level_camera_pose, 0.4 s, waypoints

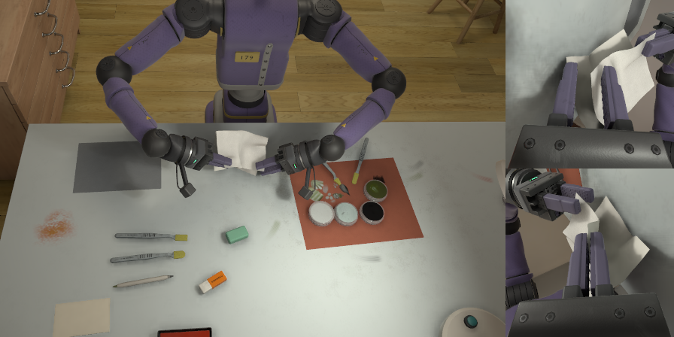R 16 889 601, 89 46 7, -46 89 -4, 2. L 111 920 610, -88 47 -7, -47 -88 -3, 22. Camera 958, 8 83 55, 100 -9 0
R504722400589546507454589496002 L528730403412547493453412497022

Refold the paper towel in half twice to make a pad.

R504722400589546507455589496000 L528730403412547493453412496000
